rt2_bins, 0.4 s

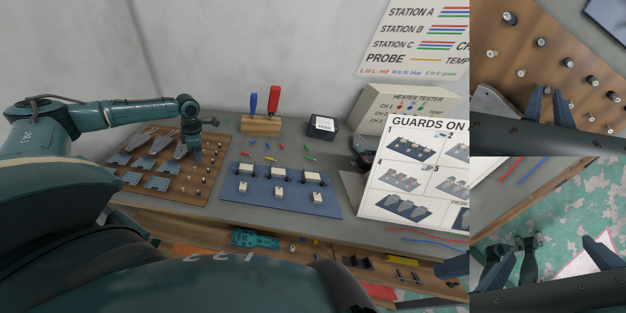R 346 -320 109, 0 0 -100, 0 -100 0, 110. L 428 390 37, 1 0 -100, -77 -64 -1, 18. Base. Head 29 43. Camera 102 41 459, 64 36 -68, 49 -87 0

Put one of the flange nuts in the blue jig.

0 128 128 128 128 128 128 0 128 128 125 128 128 128 213 128 128 128 128 128
